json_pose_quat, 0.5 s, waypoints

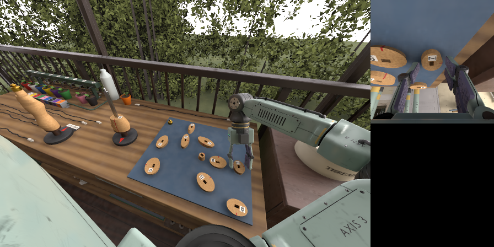R 592 8 38, -39 -32 -86, 51 -86 9, 54. Base. Camera 228 44 506, 64 40 -66, 53 -85 0
{"arm": {"position": [0.592, 0.008, 0.038], "rotation": [0.109, 0.933, 0.244, -0.239], "gripper": 0.054}, "base": [0.000, 0.000, 0.000]}

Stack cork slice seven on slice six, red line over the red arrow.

{"arm": {"position": [0.592, 0.008, 0.034], "rotation": [0.108, 0.936, 0.237, -0.238], "gripper": 0.040}, "base": [-0.001, 0.000, 0.000]}
